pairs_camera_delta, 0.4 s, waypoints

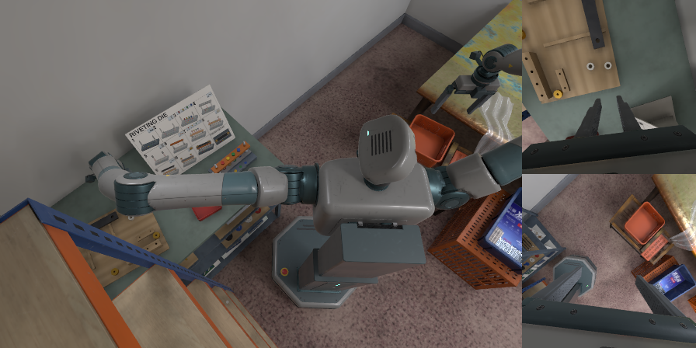R 752 -252 1127, 3 42 91, 100 2 -4, 128. L -531 71 1219, 4 41 91, -46 -80 38, 36. Base. Camera 1253, -3 -42 -91

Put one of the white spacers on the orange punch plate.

L: position x=-81 y=+48 z=+29 rotation rx=-0.5 ry=-0.2 rz=+0.6 | base forward=+0 left=+0 turn_left=+0.0
